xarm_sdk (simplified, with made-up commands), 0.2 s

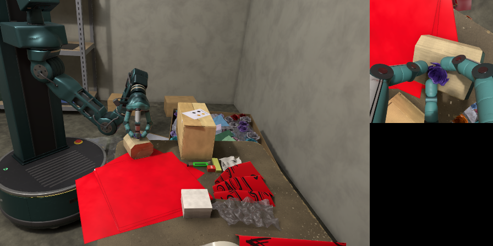R 526 101 567, 30 -29 -91, -66 63 -41, 26, tips 0 -15 150, 20 12 152, -22 12 153. Camera 1221 -540 1064, -54 73 -42, 78 62 8
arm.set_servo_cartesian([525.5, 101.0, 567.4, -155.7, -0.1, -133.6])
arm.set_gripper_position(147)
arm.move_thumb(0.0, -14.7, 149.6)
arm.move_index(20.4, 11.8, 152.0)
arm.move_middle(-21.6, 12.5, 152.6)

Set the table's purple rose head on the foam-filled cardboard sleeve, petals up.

arm.set_servo_cartesian([526.1, 101.0, 569.0, -155.7, -0.2, -133.6])
arm.set_gripper_position(390)
arm.move_thumb(0.0, -47.2, 153.2)
arm.move_index(41.5, 24.4, 153.0)
arm.move_middle(-41.7, 24.0, 152.6)
